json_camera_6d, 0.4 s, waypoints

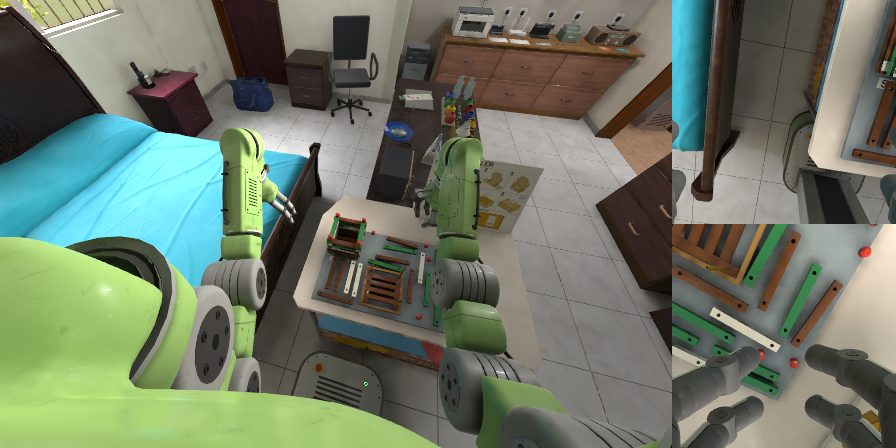R 300 -19 745, 0 58 81, -26 -79 56, 27, tips 18 -22 147, 18 21 146, -18 21 146, -18 -22 146. L -214 -31 718, 0 58 81, 100 8 -6, 126, tips 18 74 147, 18 -74 147, -18 -74 147, -18 74 147. Base. Camera 869, 0 -58 -82
{"right": {"position": [0.300, -0.019, 0.745], "rotation": [-0.967, 0.209, -0.148, -0.256, -0.787, 0.561], "gripper": 0.027, "thumb": [0.018, -0.022, 0.147], "index": [0.018, 0.021, 0.146], "middle": [-0.018, 0.021, 0.146], "ring": [-0.018, -0.022, 0.146]}, "left": {"position": [-0.214, -0.031, 0.718], "rotation": [0.093, -0.811, 0.577, 0.996, 0.075, -0.055], "gripper": 0.126, "thumb": [0.018, 0.074, 0.147], "index": [0.018, -0.074, 0.147], "middle": [-0.018, -0.074, 0.147], "ring": [-0.018, 0.074, 0.147]}, "base": [0.000, 0.000, 0.000]}

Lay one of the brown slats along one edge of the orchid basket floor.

{"right": {"position": [0.300, -0.019, 0.744], "rotation": [-0.967, 0.209, -0.148, -0.256, -0.787, 0.561], "gripper": 0.028, "thumb": [0.018, -0.022, 0.147], "index": [0.018, 0.022, 0.146], "middle": [-0.018, 0.022, 0.146], "ring": [-0.018, -0.022, 0.146]}, "left": {"position": [-0.214, -0.031, 0.717], "rotation": [0.093, -0.811, 0.577, 0.996, 0.075, -0.055], "gripper": 0.126, "thumb": [0.018, 0.074, 0.147], "index": [0.018, -0.074, 0.147], "middle": [-0.018, -0.074, 0.147], "ring": [-0.018, 0.074, 0.147]}, "base": [0.005, 0.007, 0.000]}
